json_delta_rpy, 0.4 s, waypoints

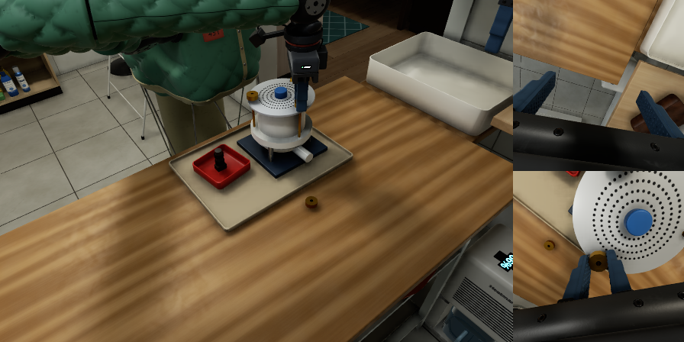R 623 -165 171, 0 0 -100, -77 64 0, 23. L 886 55 321, 0 0 -100, 0 100 0, 110. Camera 1071 -658 604, -56 46 -69, 67 75 -5

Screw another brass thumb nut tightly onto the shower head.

{"right": {"position": {"x": -0.4, "y": 0.0, "z": -3.7}, "grip": 0.12}, "left": {"position": {"x": -0.4, "y": 0.2, "z": 0.3}}}
